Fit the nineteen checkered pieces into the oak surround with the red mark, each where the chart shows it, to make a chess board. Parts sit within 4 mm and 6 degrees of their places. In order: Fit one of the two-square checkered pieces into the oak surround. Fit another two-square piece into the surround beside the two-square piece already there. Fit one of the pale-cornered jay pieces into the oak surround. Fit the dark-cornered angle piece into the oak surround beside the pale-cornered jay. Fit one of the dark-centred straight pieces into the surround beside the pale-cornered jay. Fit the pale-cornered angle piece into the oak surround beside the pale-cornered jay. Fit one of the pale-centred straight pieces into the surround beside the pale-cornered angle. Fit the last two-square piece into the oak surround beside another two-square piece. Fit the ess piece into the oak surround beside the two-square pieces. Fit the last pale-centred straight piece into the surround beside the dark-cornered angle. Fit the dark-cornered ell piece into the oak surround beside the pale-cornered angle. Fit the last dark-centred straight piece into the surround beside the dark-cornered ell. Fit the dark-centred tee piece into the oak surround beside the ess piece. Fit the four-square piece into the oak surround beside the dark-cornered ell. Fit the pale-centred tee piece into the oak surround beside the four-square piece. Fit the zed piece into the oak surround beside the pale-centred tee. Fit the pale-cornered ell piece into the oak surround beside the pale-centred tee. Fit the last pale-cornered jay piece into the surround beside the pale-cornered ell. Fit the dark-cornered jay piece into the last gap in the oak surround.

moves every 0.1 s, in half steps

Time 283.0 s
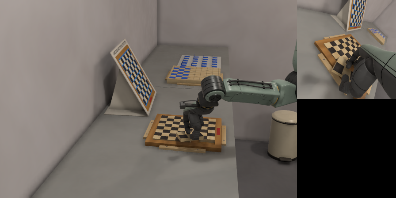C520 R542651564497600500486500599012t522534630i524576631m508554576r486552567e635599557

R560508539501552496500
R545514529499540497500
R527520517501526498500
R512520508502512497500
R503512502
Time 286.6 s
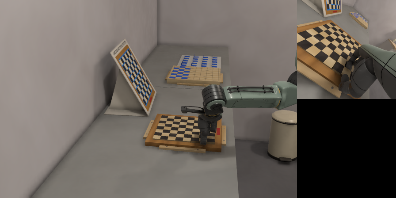C520 R553659571499600503514497599012t523534629i524576632m508554576r486552567e638599558

Rt500499500i501500500
Ri501501500
Rt500498500
Rt500498500i499504500m500500502r500499502
Rt500495500i499506499m500499507r500497507
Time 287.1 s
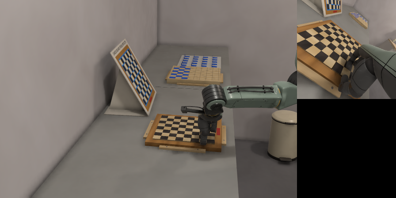C520 R553659571499600503514497599014t523532629i524577632m508554576r486552567e638599558

Rt499497500i499505499m500500507r500497508
Ri499503499m500500507r500498508
Rm500500506r500499506
Rm500499505
Rr500500502
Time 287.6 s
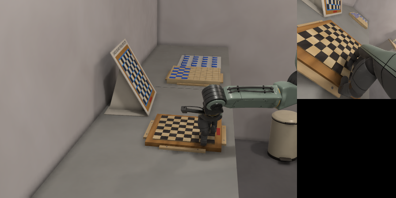C520 R553659571499600503514497599020t522529629i523583630m508553588r486548579e638599558

Rm500500502
R500498500
R500496500t500499499i500502500
R500488500t500495500i500505500
R498476503500498500500t500495500
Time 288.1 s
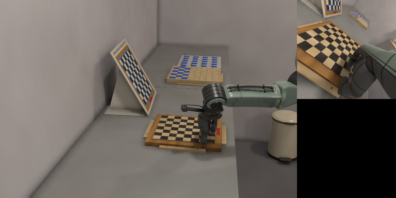C520 R553657571498600503514497599024t522526629i523587630m508553589r486548579e638599558

R490458508500492500500i499504500
R483440515500486500500
R472428525500480500500
R465424532501474498500
R465426532501474498500
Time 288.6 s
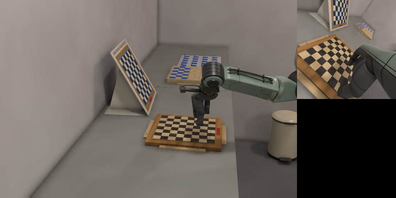C520 R546639577499600502495498600028t522524629i522589630m508553589r486548579e637599557

R468432527500476500500
R476450518500482500500
R487470513500490500500
R494486506
hold
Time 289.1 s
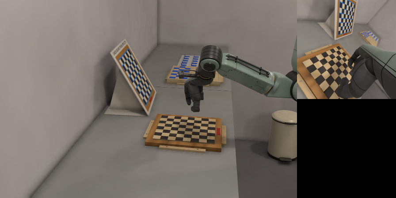C520 R542630581499600501484498599028t522524629i522589630m508553589r486548579e633599557

hold
R500500500
hold
hold
hold
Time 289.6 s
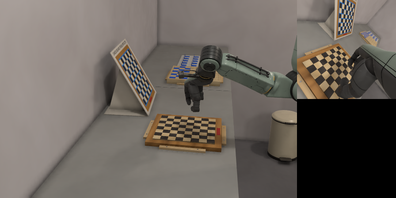C520 R542630581499600502484498599028t522524629i522589630m508553589r486548579e633599557

hold
hold
hold
hold
hold
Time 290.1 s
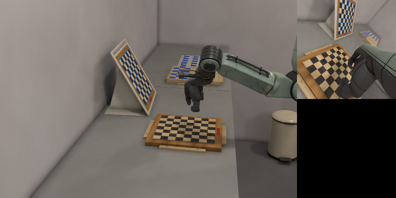C520 R542630581499600502484498599028t522524629i522589630m508553589r486548579e633599557

done
